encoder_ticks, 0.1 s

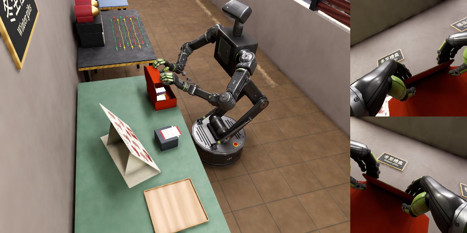R joints 40 35 -67 104 -77 -50 118, 574 -62 215, 94 31 -17, 17 1 98, 29, tips 16 24 124, 21 69 126, 4 68 125, -13 69 121, -27 72 109. L joints 60 40 -94 106 -68 -66 126, 568 67 215, 92 -34 -17, -19 0 -98, 30, tips 15 -24 124, 20 -69 125, 4 -68 125, -12 -70 121, -28 -72 109. Torso joints 380. Base. Camera 952 1419 1198, -25 -69 -68, -95 31 3
2502,2444,1288,3232,1173,1479,3392,29,16,24,124,21,69,126,4,68,125,-13,69,121,-27,72,109,2736,2500,980,3253,1277,1294,3485,30,15,-24,124,20,-69,125,4,-68,125,-12,-70,121,-28,-72,109,380,0,0,2048

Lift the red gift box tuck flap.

2467,2474,1313,3352,1303,1431,3261,29,15,24,125,21,69,126,4,69,125,-13,69,121,-27,72,109,2731,2531,987,3373,1376,1229,3385,29,15,-24,124,20,-69,125,4,-67,125,-12,-70,121,-27,-72,109,381,0,0,2048
